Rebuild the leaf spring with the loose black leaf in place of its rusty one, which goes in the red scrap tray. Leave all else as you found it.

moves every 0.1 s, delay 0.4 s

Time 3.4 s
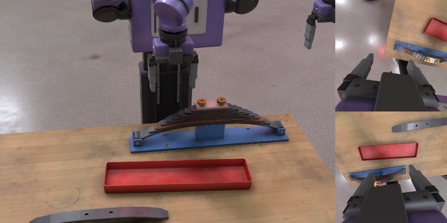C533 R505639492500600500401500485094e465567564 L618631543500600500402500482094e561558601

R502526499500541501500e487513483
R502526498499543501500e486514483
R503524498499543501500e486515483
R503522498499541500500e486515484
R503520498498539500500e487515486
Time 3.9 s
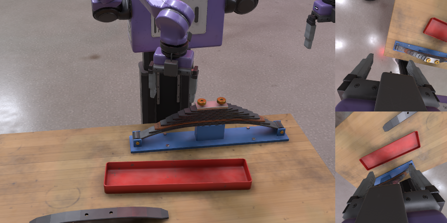C533 R505647492499600502403498526094e462571559 L618631543500600500402500482094e561558601

R503517498498534499500e488513489
R503514498498529499500e490511491
R502509498499522499500e492508493
R501506499499514499500e495505495
hold
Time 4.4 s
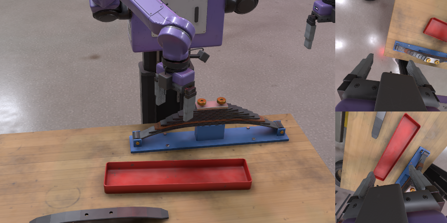C533 R506657491499600501435498576094e456577553 L618631543500600500402500482094e561557601

hold
hold
R500499500500500500500
hold
hold
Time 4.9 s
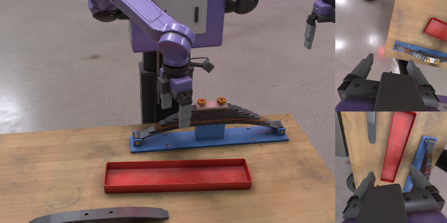C533 R507660490500600500456500590094e453580550 L618631543500600500402500482094e561557601

L499501500
L497507502502502501500
L492518504506505502500e507501497
L485531508511510503500e513501494
L477544512516515505500e519502492
L469553516519520506500e524503489
L462559520521526507500e529505488
L455560523522532508500e533507487
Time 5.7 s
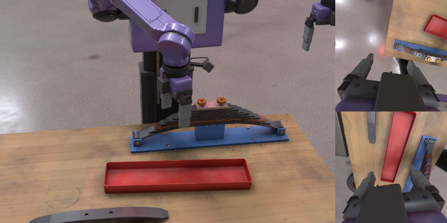C533 R507660490500600500456500590094e453580550 L617634543499600504401499485094e561558600

R500500500 L448558525520538509500e537510486
L443552524517542511500e540512487
L440544521512546512500e542513488
L439535515507548513500e543515489
L438526509501549513500e542517491
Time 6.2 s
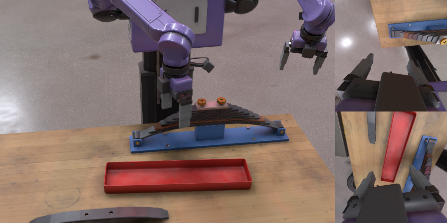C533 R507660490500600500456500590094e453580550 L603657551496594533402490517094e571559596

L438516501494548514500e542519494
L438506495489545515500e540519497
L441497489484541515500e538518499
L445489485482536515500e535518501
L451483482480531514500e531516503
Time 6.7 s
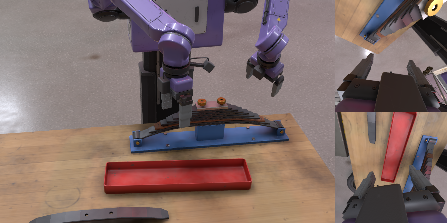C533 R507660490500600500456500590094e453580550 L578674558508589544436470571094e587565591

L458479482481525512500e527515504
L466479485483520510500e522512504
L475482488486514508500e517510503
L483487492490509506500e512507502
hold
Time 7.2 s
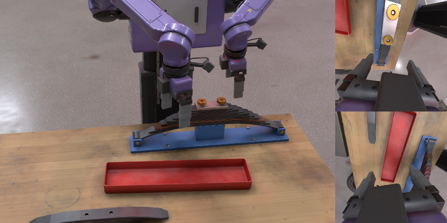C533 R507660490500600500456500590094e453580550 L555671552508598517490484598094e602572590

hold
hold
hold
L500501500500508500460
L500501500500518500460
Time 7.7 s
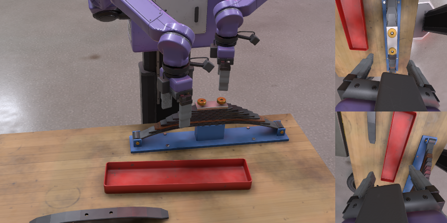C533 R507660490500600500456500590094e453580550 L546665548500600500508500600094e609576592

L500503500500536500467
L500504500500552500500e514523491
L500505500500565500500e517529489
L500505500500571500500e517532489
L500505500500574500500e515531490
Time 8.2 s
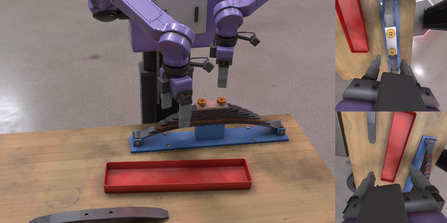C533 R507660490500600500456500590094e453580550 L546665548500600500519500598044e610577591

L500506500500575500500e513530491
L500506500500575500500e512530491
L500506500500575500500e511529492
L500506500500575500500e510529493
L500507500500574500500e508528494
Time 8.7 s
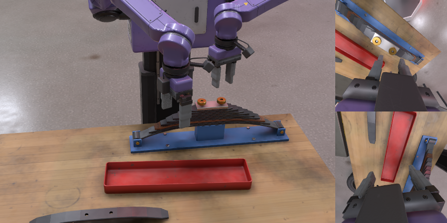C533 R507660490500600500456500590094e453580550 L546667548500600500591500542044e616587587

L500512500500566500500e508527495
L500517500500555500500e506525495
L500521500500536500500e504522495
L500521500500519500500
L500515501500507500500
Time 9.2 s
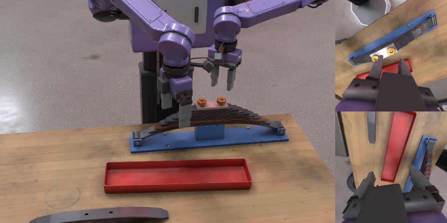C533 R507660490500600500456500590094e453580550 L546670548500600500580500441044e620600584

hold
hold
hold
L501507502500499501500
L502514504
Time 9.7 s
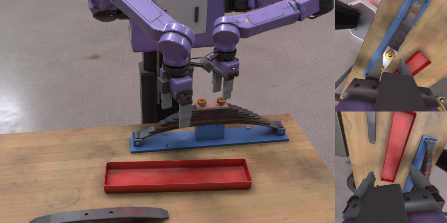C533 R507660490500600500456500590094e453580550 L546677548500600500549500413044e621608582

L502520505500499500500
L502521503
L501515501
hold
hold
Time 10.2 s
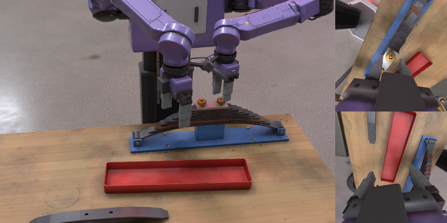C533 R507660490500600500456500590094e453580550 L546680549500600500550500413044e622609582

hold
hold
L500500500500500500460
L500500500500500500460
L500500500500500500460
L500500500500500500490
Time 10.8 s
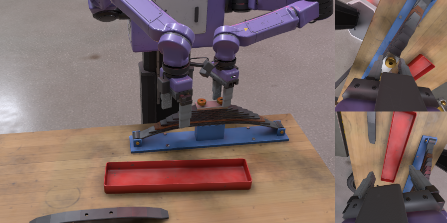C533 R507660490500600500456500590094e453580550 L547685549500600500550500413044e622612582

L500500500500487500490
L500500500500463500490e498492500
L500500500500441500500
L500499500500428500500e495483500
L500499500500424500500
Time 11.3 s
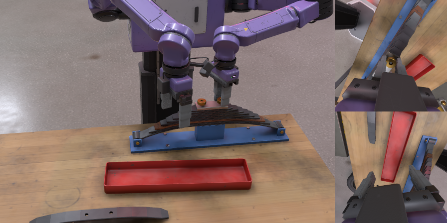C533 R507660490500600500456500590094e453580550 L547685549500600500550500413027e622612582

L500499500500423500500e494480501
L500499500500423500500
L500499500500423500500e492479501
L500499500500423500500
L500499500500423500500e490478501
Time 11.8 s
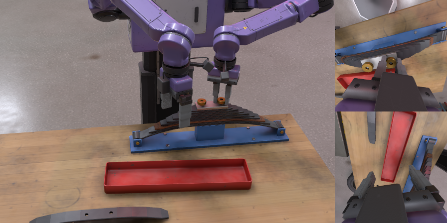C533 R507660490500600500456500590094e453580550 L547685549500600500598500481027e620606582

L500499500500423500500
L500499500500423500500e487476502
L501499500500423500500
L501499500500423500500e482475503
L501499500500423500500
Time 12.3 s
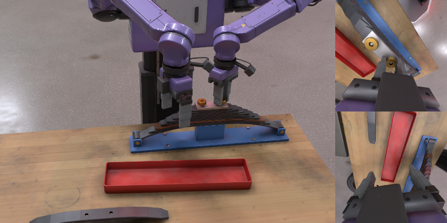C533 R507660490500600500456500590094e453580550 L546685549500600500561500579027e617597582

L501499500500424500500e479473505
L501499500500424500500
L500499500500423500500e474473505
L500499501500423500500
L500499501500423500500
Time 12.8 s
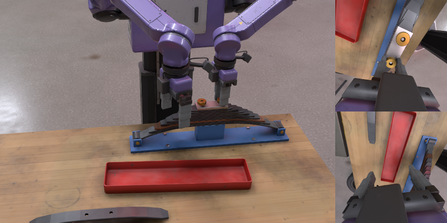C533 R507660490500600500456500590094e453580550 L546685549500600500456500590027e610586583

L500499501501423500500e465473508
L500499501500424500500
L500499501500423500500e463478509
L500499501500424500500
L500499501500423500500
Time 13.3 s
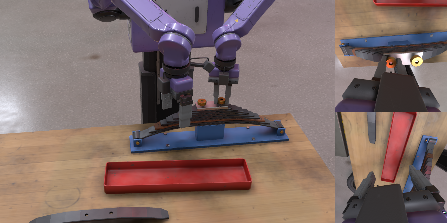C533 R507660490500600500456500590094e453580550 L547685549500600500400500502027e599574585

L500499501500424500500
L500499500500423500500e460488511
L500499500500424500500
L500499500500424500500
L500499500500424500500e462495511
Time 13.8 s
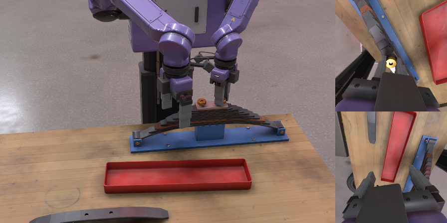C533 R507660490500600500456500590094e453580550 L547685549500600500453500412027e583565589

L500499500500437500500
L500499500500460500500
hold
hold
hold
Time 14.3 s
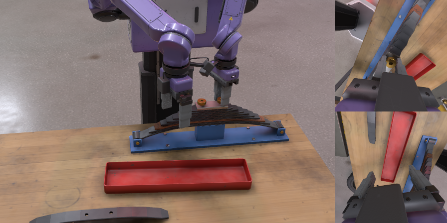C533 R507660490500600500456500590094e453580550 L547685549500600500557500418027e566561593

hold
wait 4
L500498500500500500512
hold
L500499500
hold
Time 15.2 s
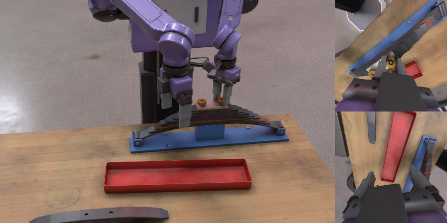C533 R507660490500600500456500590094e453580550 L547685549500600500575500434027e561560595

L500500500500513500500
L500500500500537499500e518502494
L500500501500559500500
L500500500500572500500
L500500500500576500500
L500500500500577500500e540510489
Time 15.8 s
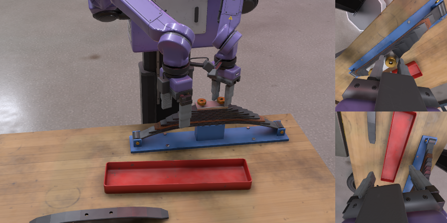C533 R507660490500600500456500590094e453580550 L547684549500600500574500433039e561560595

L500500500500577500500
L500500500500576500500e544516488
L500500500500576500500
L500500500500576500500e542522489
L500500500500576500500
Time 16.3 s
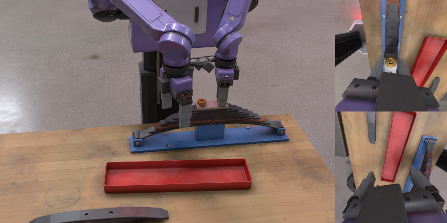C533 R507660490500600500456500590094e453580550 L547684549500600500488500401039e575562591

L500500500500576500500e540527490
L500500500500576500500
L500500500500577500500e535529492
L501500500499577500500
L500500500499577500500e529530495
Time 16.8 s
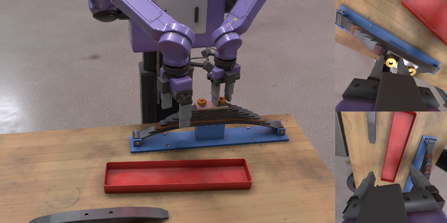C533 R507660490500600500456500590094e453580550 L546684549500600500406500466039e593570587

L500500500500576500500
L500500500500576500500e522530495
L500500500500576500500
L500500501500577500500e518528497
L500500501500577500500
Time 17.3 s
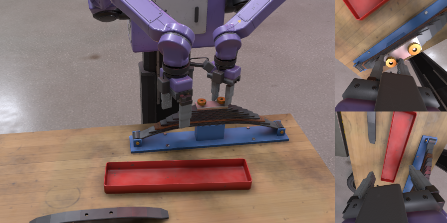C533 R507660490500600500456500590094e453580550 L547684549500600500428500569039e607582584

L500500500500577500500e514528497
L500500500499577500500
L500500500499577500500
L500500500499577500500e509523499
L500500500500577500500
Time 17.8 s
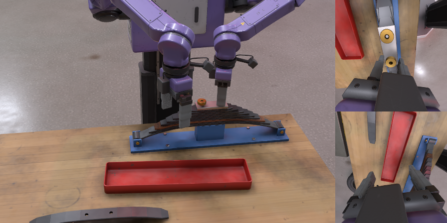C533 R507660490500600500456500590094e453580550 L547684549500600501529500596039e615593582

L500500500500577500500e507523499
L500500500500577500500e508523500
L500500500500577500500
L500500500500577500500e506522500
L500500500500577500500
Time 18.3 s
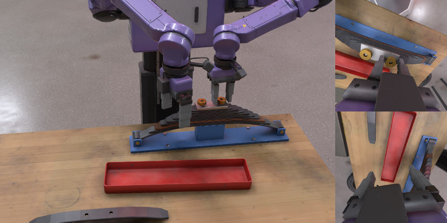C533 R507660490500600500456500590094e453580550 L547684549500600500598500517039e619603582

L500500500500576500500e504522500
L500500500500563500500
L500500501500540500500
hold
hold
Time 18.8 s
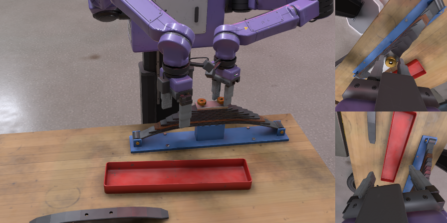C533 R507660490500600500456500590094e453580550 L547684549500600500560500420039e622612582

L499500500
hold
L500500500500500500461
L500500500
hold
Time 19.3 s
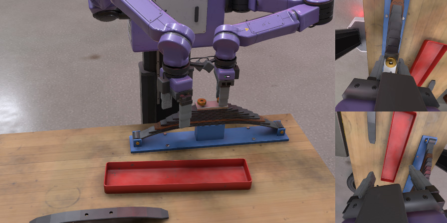C533 R507660490500600500456500590094e453580550 L547684549500600500507500400039e623616582

hold
L500500500500496500500
L500500500500476500500
L500500500500453500500e498488500
L500500500500434500500
L500500500500427500500e496482500
L500500500500425500500
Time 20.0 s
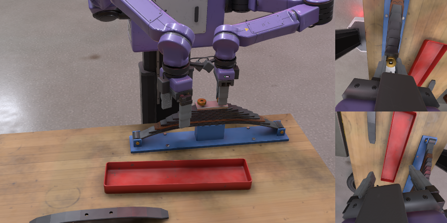C533 R507660490500600500456500590094e453580550 L547684549500600500507500400027e623616582

L500500500500425500500e495481500
L500500500500425500500
L500500500500425500500e495481501
L500500500500425500500
L500500500500425500500e493480501
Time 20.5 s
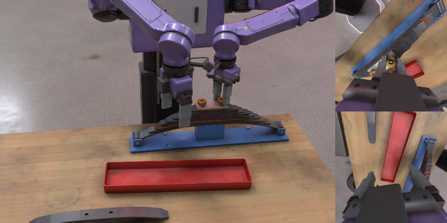C533 R507660490500600500456500590094e453580550 L547684549500600500579500438027e621609582

L500500500500425500500
L500500500500425500500e489478501
L500500500500425500500
L500500500500425500500e488477502
L500500500500425500500
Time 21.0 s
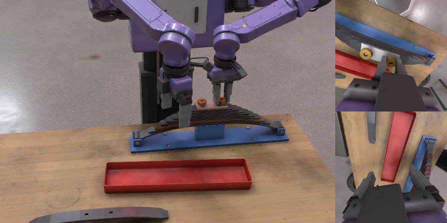C533 R507660490500600500456500590094e453580550 L547684549500600500592500540027e618601582

L500500500500425500500e485476503
L500500500500425500500
L500500500500425500500e480474504
L500500500500425500500
L500500500500425500500e475473505
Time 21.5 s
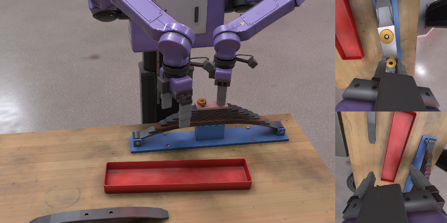C533 R507660490500600500456500590094e453580550 L547684549500600500508500600027e614591582

L500500500500425500500
L500500500500425500500e470474507
L500500500500425500500
L500500500500425500500e465475509
L500500500500425500500
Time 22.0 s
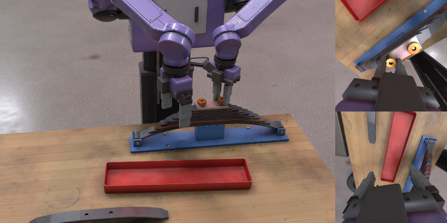C533 R507660490500600500456500590094e453580550 L547684549500600500416500555027e605580584

L500500500500425500500e461479510
L500500500500425500500
L500500500500425500500
L500500500500425500500e460486510
L500500500500426500500
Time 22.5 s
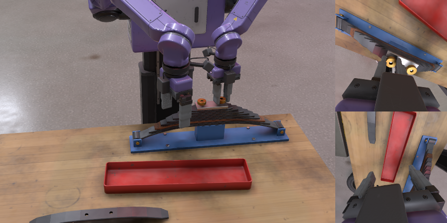C533 R507660490500600500456500590094e453580550 L547684549500600500412500452027e591569587

L500500500500426500500
L500499500500430500500e464494510
L500500500500449499500
hold
hold
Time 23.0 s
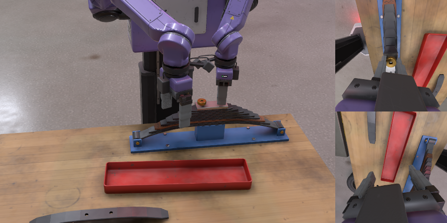C533 R507660490500600500456500590094e453580550 L547684549500600500501500400027e574562592

hold
hold
hold
hold
hold
